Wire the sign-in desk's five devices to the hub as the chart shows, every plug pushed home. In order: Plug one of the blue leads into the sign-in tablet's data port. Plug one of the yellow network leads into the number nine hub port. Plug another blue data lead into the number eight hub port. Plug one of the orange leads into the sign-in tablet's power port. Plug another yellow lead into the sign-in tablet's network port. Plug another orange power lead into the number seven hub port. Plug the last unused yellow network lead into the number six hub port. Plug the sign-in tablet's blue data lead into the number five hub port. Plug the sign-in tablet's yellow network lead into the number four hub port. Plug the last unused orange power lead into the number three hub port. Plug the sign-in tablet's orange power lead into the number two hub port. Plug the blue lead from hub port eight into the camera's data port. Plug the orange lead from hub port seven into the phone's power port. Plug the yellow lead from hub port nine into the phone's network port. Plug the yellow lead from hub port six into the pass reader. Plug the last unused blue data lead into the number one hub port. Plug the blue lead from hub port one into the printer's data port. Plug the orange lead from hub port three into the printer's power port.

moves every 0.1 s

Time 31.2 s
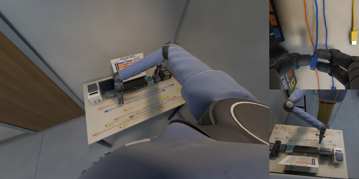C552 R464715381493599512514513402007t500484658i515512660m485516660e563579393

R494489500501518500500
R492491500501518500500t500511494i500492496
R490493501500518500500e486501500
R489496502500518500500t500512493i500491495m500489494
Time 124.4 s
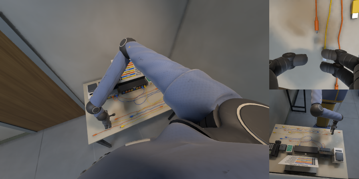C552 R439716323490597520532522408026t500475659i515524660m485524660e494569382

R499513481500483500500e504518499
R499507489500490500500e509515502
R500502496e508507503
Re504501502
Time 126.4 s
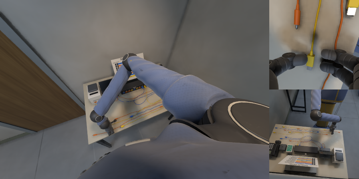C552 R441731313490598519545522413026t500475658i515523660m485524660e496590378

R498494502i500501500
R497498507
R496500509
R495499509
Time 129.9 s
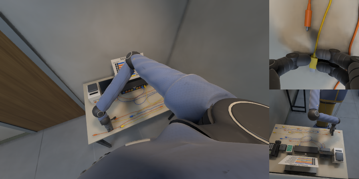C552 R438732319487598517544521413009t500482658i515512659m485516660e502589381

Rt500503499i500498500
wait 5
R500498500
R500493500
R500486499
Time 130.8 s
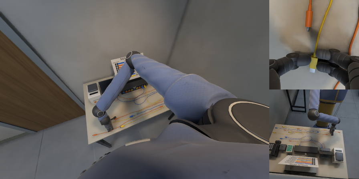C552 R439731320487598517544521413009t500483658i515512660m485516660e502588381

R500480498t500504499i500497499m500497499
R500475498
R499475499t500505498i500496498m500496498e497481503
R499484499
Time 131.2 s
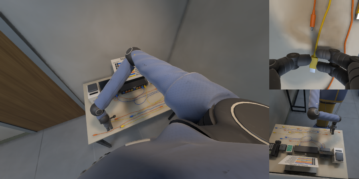C552 R439722319487598517544522413008t500483659i515512660m485516660e501581383

R499494499t500506497i500495498m500494498
hold
Rt500507496i500494497m500493497
hold
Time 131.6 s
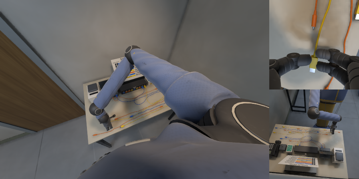C552 R439720320487598517544522413008t500483659i515511661m485515661e501580383

R500496500500502499500
R499486504500508499500t500508496i500493496m500492496
R498477509500514499500
R497474514500517499500
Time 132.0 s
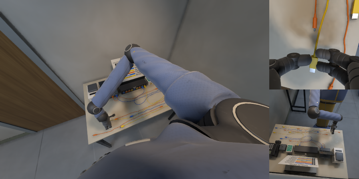C552 R438715322490598518534521408007t500484658i515511661m485515661e501577383

R498475518500519499500t500509495i500492495m500491495
R497478521500519499500
R497482524500519499500t500510494i500491495m500490495e506485505
R497486526499519499500e509488505
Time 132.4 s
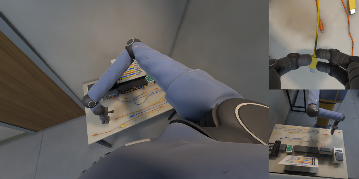C552 R438707330495598520511520403007t500484658i515511660m485515661e503570385

R497490528499518499500e512491506
R496493530499518499500t500511494i500490494m500489494
R497495529500518499500
R497497529500519499500t500512493i500489494m500488494
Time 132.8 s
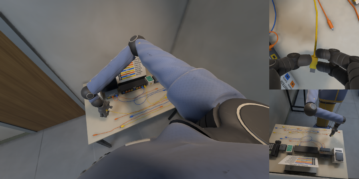C552 R437703344503598518480519404007t500484658i515511660m485515661e508567388

R496499530500519500500
R497501530499518500500e507494503
R498503529499518500500t500514492i500488493m500487493e500484502
R497505529500518500500e500492501
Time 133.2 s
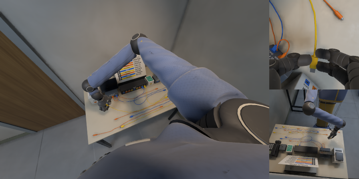C552 R436704358508598515454517413007t500484658i515511661m485515661e510564388

R497509527500518500500e505507501
R497514525499519500500t500515491i500487492m500486492e506516500
R498519522499519501500e505519499
R498523516499518501500
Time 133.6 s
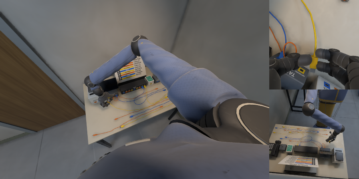C552 R435710369512599511431516429007t500484658i515511661m485515661e511569388

R498526513500518501500t500516490i500486491m500485492
R498526512500518500500
R497524513500517500500
R495520516500511501500
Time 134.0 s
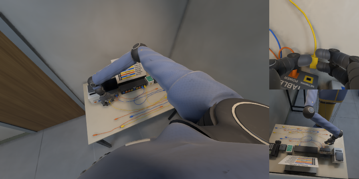C552 R434720374514599507416516448007t500484658i515511661m485515661e511580386

R493514517500506501500
R493507516
R494502511
R497500504
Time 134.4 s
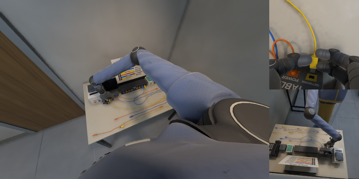C552 R432726382514599505412515455007t500484658i515511661m485515661e510583385

R499499500
hold
hold
R499499502499501504500
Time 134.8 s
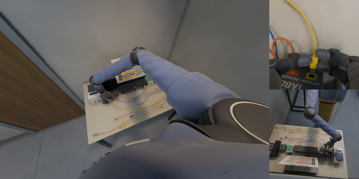C552 R431726383514599505412515455007t500484658i515511661m485515661e510583385

R498499504497501507500
R499498505498501505500t500517490i500485491m500484491e513501504
R498499504e503498501
R497499503500500501500
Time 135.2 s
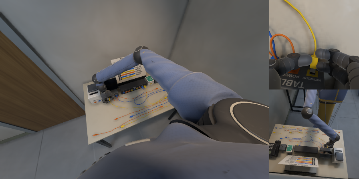C552 R430726385507600503411508456007t500484658i515511661m485516661e515583387

R497499502
R498498502
R499498502
R499498502
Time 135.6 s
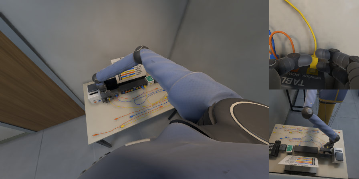C552 R430726386507600503411507456007t500485658i515511661m485516661e515583387

hold
hold
R498499502
R497498504
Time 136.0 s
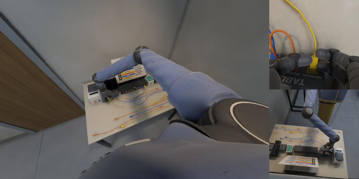C552 R430726387507600502411507456007t500485658i515511661m485516661e515583387

R496498507
R495498508
R495498509
R495498509
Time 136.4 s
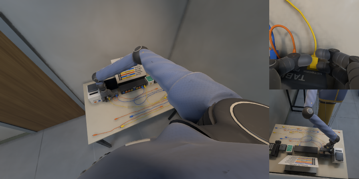C552 R428726389507600502411507456007t500484658i515511661m485515661e514583387

hold
hold
R498498503
R499499500
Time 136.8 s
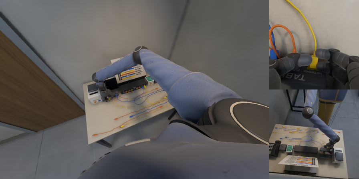C552 R428726389507600503411507456007t500484658i515511661m485515661e514583387

R500499499
hold
hold
Rt500515490i500486491m500485492
R499499498t500507495i500496495m500493495
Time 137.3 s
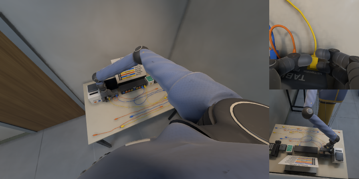C552 R429726389507600503411507456007t500484658i515511661m485516661e515583387

Rt500496500i500506499m500503499
R498499497t500493501i500510499m500506499
Rt500492502i500511501m500506500
R498499498t500493501i500506501m500505501
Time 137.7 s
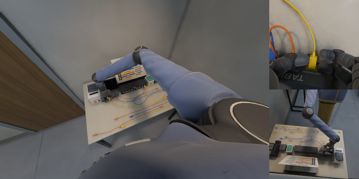C552 R428726388507600503411507456021t500477659i515521660m485521660e514583386

Rt500497500i500502500m500502500
R500498499t500500499
R500494499t500502500
R500490498
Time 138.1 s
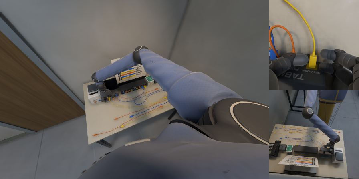C552 R428725388507600503411507456023t500477659i515522660m485522660e514583386

R501485495t500501500
R503481491
R505475485e506485505
R507474480e506485505
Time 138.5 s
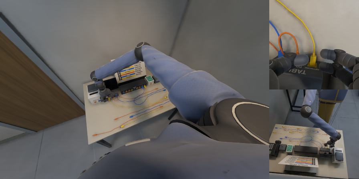C552 R430717383507600503411507456022t500477659i515522660m485522660e517578388

R505483486
R502493494m500499500
R500498499499500499500
hold
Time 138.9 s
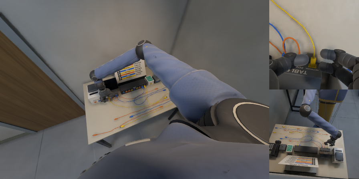C552 R431714381507600502411507456022t500477659i515522660m485521660e519575389

R499500499
hold
hold
R504493490500499500500t500498500i500502500m500502500
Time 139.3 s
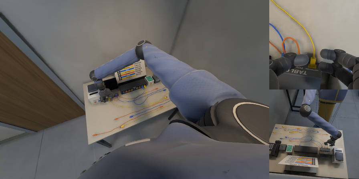C552 R431714381507600502411507456022t500477659i515522660m485521660e518576389

R509488481500496500500
R510487479501490501500
R509489480500485501500
R508491482500483500500
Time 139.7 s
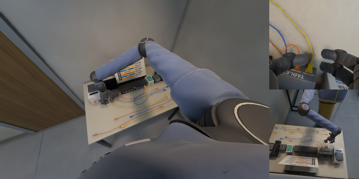C552 R435709372505600504419507441025t500475659i515523660m485523660e522572391

R508492482500483500500e502490502
R509493481500482500500e505488503
R509493480500482501500
R509494480500483501500
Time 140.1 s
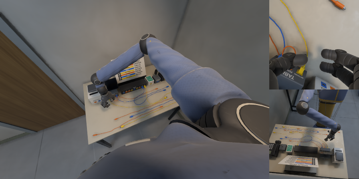C552 R439706365503600506438506422026t500475659i515523660m485523660e524567392

R510495481500483500500
R510497481500482500500
R509499480499482500500
R509500480499483501500e504496501
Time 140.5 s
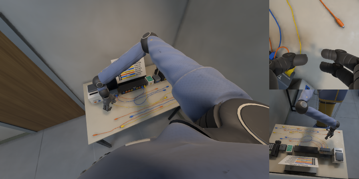C552 R444706357501600505461505408026t500475659i515523660m485523660e526566393

R509500480500483501500
R509502480500483501500
R509503481499483500500
R509505481499482500500
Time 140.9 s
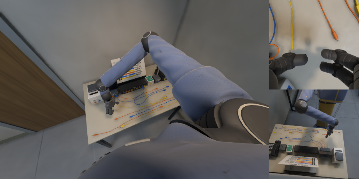C552 R448707349498600505486505401026t500475659i515523660m485523660e527565393

R508506481499482501500
R508508482499483501500
R508509483500483500500
R509510483500483500500e500503500
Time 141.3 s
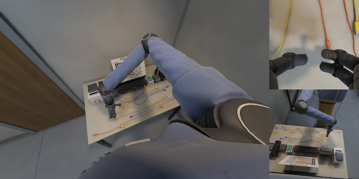C552 R451711341496600503513504401026t500475659i515523660m485523660e527567393

R508510483499482501500
R507511484499482501500
R507512484499483500500
R507513485499483500500
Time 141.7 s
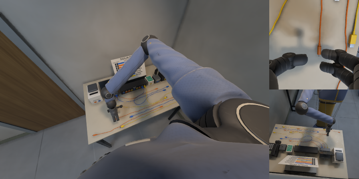C552 R455717335495600501539503408026t500475659i515523660m485523660e527569393

R506512487499484500500e507515499
R503507491500490500500e509514500
Re505507500
hold
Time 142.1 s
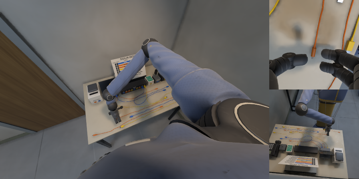C552 R456720332495600500550502413026t500475659i515523660m485523660e528573392

hold
R501509501
R503519504500501500500
R504522504
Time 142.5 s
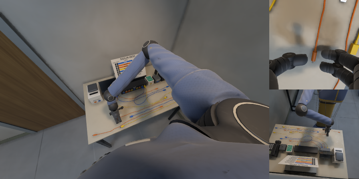C552 R457725334495600500549502413026t500475659i515523660m485523660e529577392

R503521503500501501500e515523497
R501518501e520529496
R500514499e516523497
R500510498e505513497
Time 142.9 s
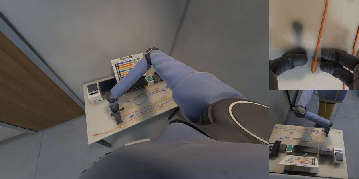C552 R458733334494600499549502413025t500475659i515523659m485523660e534587390

R499506499
hold
Ri500501502
Ri500501503m500501501
hold
Rt500504501i500498503m500497501
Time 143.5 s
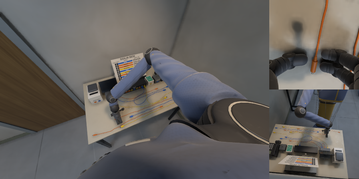C552 R458733334495600499549502413025t500475658i515523658m485523659e534588390

Rt500505500i500497502m500496500
R499504500m500496500
Rt500503500i500497501m500495500
Ri500497502
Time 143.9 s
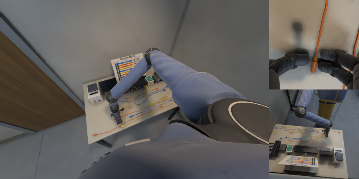C552 R457733334495600499549502413017t500480658i515521658m485519659e534588390

Rt500502501m500496501
Rt500503501i500498502m500496501
Ri500497502m500496501
Rt500503500m500495500
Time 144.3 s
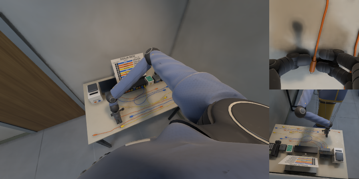C552 R457733334494600499549502413010t500483658i515518658m485514660e534588390

Rt500503500i500497502m500495500
Rt500498500i500497502m500501500
hold
Ri500497502
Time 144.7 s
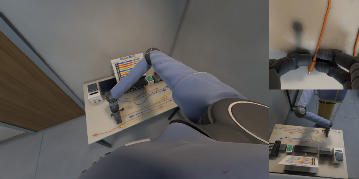C552 R457733334495600499549502413008t500483658i515515658m485512659e534588390

Rt500499501
Ri500497502
hold
Ri500498502
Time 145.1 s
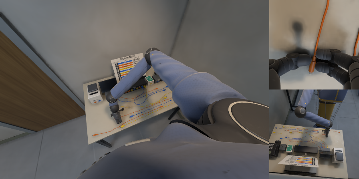C552 R457733334495600499549502413007t500483658i515512658m485513659e534588390

Ri500498502
Ri500498502
Ri500498502
Ri500498502
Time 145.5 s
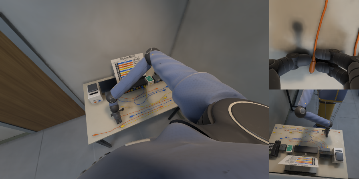C552 R457733334494600499549502413007t500483658i515511658m485513659e534588390

Ri500497502
Rt500500501i500502502
Rt500506498i500498500m500496499
Rt500512494i500493497m500490496
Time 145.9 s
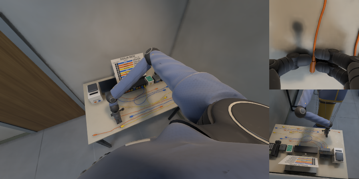C552 R457733334494600500549502413005t500484658i515510658m485513659e534588390

Rt500517491i500489495m500486493
Rt500515491i500489495
Rm500486494
Rt500514492i500490496
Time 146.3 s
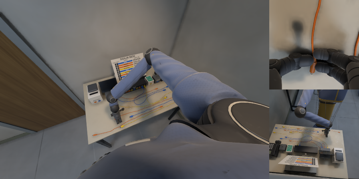C552 R457734334494600499549502413000t500488656i515507657m485512659e534588390

hold
Ri500490495m500485493
hold
hold
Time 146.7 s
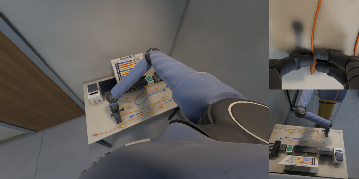C552 R457734334494600499549502413000t500488657i515507657m485512659e534588390

hold
hold
hold
hold
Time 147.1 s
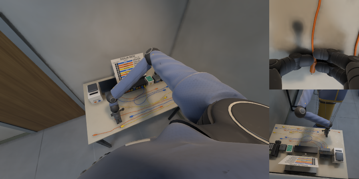C552 R457734334494600499549502413000t500488657i515507657m485512659e534588390

R500499500
R500494500
R500486499
R500479498t500512493i500492496m500486494
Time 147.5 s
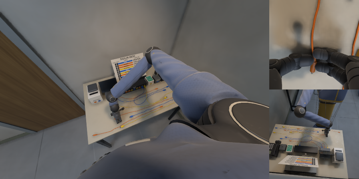C552 R458730334494600500549503413000t500488657i515506658m485513660e535586390

R500475498t500510494i500493497m500488495
R499475499
R499484499t500513493i500491495m500486493
R499494499t500515491i500490493m500485492
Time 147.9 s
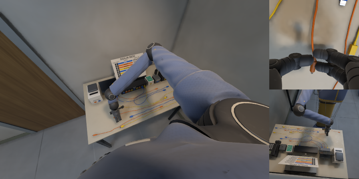C552 R458722334494600500549503413000t500488658i515507659m485512660e536580392

Rt500516490i500488493m500483491
hold
Rt500516490
hold
R500498499
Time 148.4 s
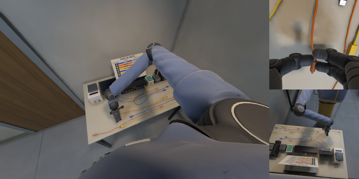C552 R458722334494600500549503413000t500488658i515506659m485513660e536580392

R504491503500504500500e507491503
R509482509501509500500
R515474516502513501500
R519470521502515501500
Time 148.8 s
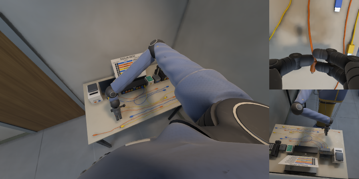C552 R462715338493600502538504408000t500488658i515506659m485513660e542575394

R524471525502517501500
R527475528502518500500e538478504
R529481531503518500500e540480503
R529486533503518500500
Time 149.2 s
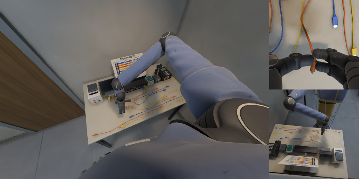C552 R473704351493600507512508401000t500488658i515506659m485513660e558565396

R531492534503518500500
R532496535503518500500t500513492i500492494m500486493
R532498535503518499500i500491494m500485493e536493496
R532499534503518499500t500512493i500492495m500486494e532493495
